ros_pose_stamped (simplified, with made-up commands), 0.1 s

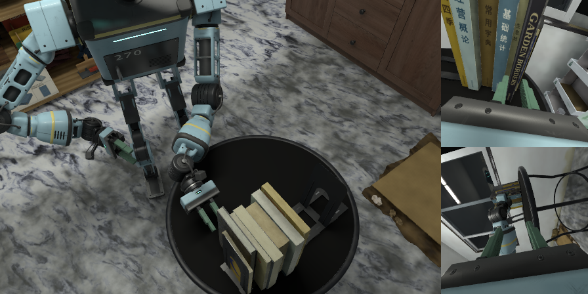R 364 -146 65, 84 54 0, 1 -1 -100, 50. L 734 44 101, 94 23 -25, 24 -97 1, 26. Base. Camera 1188 -82 1100, -57 19 -80, 35 94 -3
right_pose: {position: {x: 0.3640, y: -0.1457, z: 0.0648}, orientation: {x: -0.623, y: 0.335, z: -0.342, w: 0.619}}
right_gripper: {position: 0.0498}
left_pose: {position: {x: 0.7337, y: 0.0437, z: 0.1012}, orientation: {x: -0.784, y: -0.099, z: -0.608, w: 0.073}}
left_gripper: {position: 0.0258}
base: {forward: 0.0000, left: 0.0000, turn_left: 0.000}

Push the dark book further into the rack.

right_pose: {position: {x: 0.3642, y: -0.1456, z: 0.0650}, orientation: {x: -0.623, y: 0.335, z: -0.342, w: 0.619}}
left_pose: {position: {x: 0.7334, y: 0.0349, z: 0.0997}, orientation: {x: -0.799, y: -0.086, z: -0.592, w: 0.061}}
